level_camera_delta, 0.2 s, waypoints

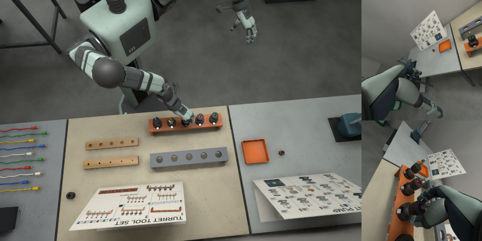R 21 937 353, -1 100 0, 87 1 -50, 37, tips 13 14 104, 20 64 105, 5 64 105, -8 34 53. L 263 733 664, 0 100 0, -71 0 71, 81, tips 13 10 103, 18 -89 104, 3 -89 105, -11 -90 102. Base. Camera 1087, 0 94 34, 100 0 0

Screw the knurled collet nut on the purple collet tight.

R499500499501450499501t500500500m500500500r500500502 L500500499 B500500500
